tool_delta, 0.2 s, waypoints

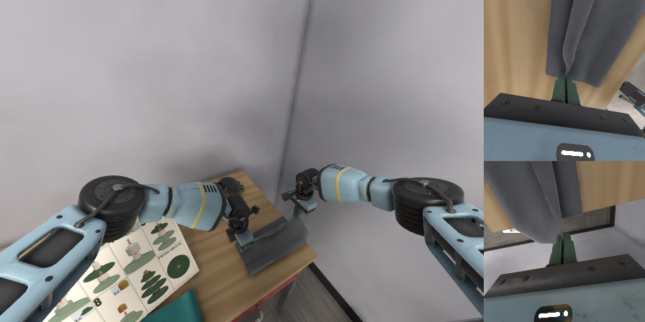R 247 612 463, -3 100 -3, -48 1 88, 2. L -1 614 324, 7 100 -4, 48 -7 -87, 2. Base. Head -6 34. Camera 1452, 0 57 82, 100 0 0

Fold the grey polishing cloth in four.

R499506505504500501498 L500496505485500499498 B500500500
